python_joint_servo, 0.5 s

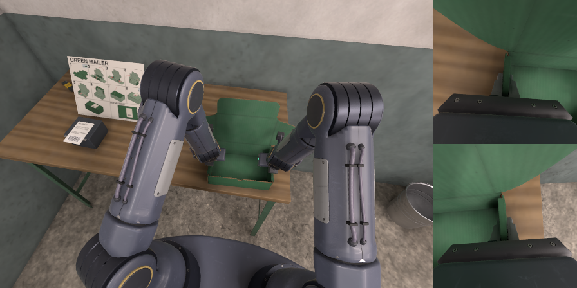R joints -22 61 -21 107 29 -11 -22, 527 -121 825, 45 2 -89, 5 -100 0, 10. L joints -25 61 -20 109 45 -15 -29, 515 114 832, 47 3 -88, 6 -100 0, 9. Torso joints 579. Base. Head 10 54. Camera 43 13 1583, 58 10 -81, 17 -98 0
right.servo_j([-0.389, 1.068, -0.364, 1.867, 0.508, -0.186, -0.382])
right.gripper.move(0.010)
left.servo_j([-0.437, 1.059, -0.345, 1.909, 0.783, -0.255, -0.513])
left.gripper.move(0.009)
torso.move(0.579)
base.move(0.000, 0.000, 0.000)
head.move(0.175, 0.944)

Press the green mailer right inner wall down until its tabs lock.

right.servo_j([-0.332, 1.110, -0.312, 1.855, 0.483, -0.259, -0.383])
right.gripper.move(0.008)
left.servo_j([-0.442, 1.055, -0.348, 1.908, 0.786, -0.245, -0.515])
left.gripper.move(0.000)
torso.move(0.577)
